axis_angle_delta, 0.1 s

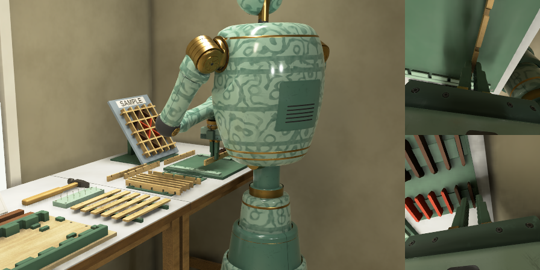R 484 -292 46, 4 -8 -100, 47 -88 9, 16. L 314 23 58, -1 1 -100, -88 -48 0, 6. Base. Camera -1448 1176 569, 83 -52 -20, -53 -85 0

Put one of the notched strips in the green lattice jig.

right position: 0.0 0.0 0.0
left position: -0.1 -0.4 -1.6; rotation: -0.87 -0.25 -0.43 0.8; gripper: 0.0
base: 0.0 0.0 0.0
